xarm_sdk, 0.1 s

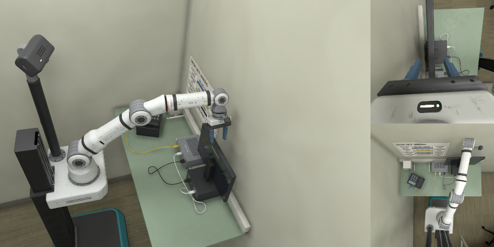R 726 -147 391, 2 -30 -95, -99 -12 1, 60. Base. Camera 187 -1031 1458, 27 66 -70, 96 -28 10
arm.set_servo_cartesian([726.1, -147.1, 390.8, 179.2, -17.6, -83.0])
arm.set_gripper_position(462)
base.move(0.0, 0.0, 0.0)

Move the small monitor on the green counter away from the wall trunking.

arm.set_servo_cartesian([735.0, -162.5, 371.4, 179.3, -18.0, -85.5])
base.move(0.1, 0.0, 0.0)
